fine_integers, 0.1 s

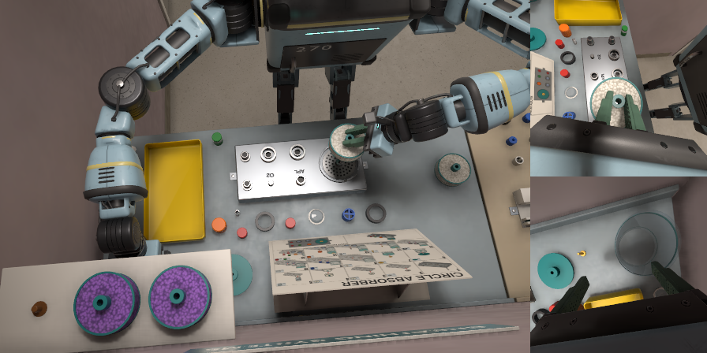R 627 -514 124, 24 0 -97, 1 -100 0, 110. L 361 10 224, -21 -58 -79, -94 34 0, 20. Base. Camera 736 -205 1133, -31 0 -95, 7 100 -2
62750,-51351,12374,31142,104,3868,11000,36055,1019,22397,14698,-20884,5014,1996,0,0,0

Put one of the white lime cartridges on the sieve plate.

62740,-51333,12368,31143,104,3868,11000,36058,1018,22139,14693,-20875,5014,1267,-16,-1,1
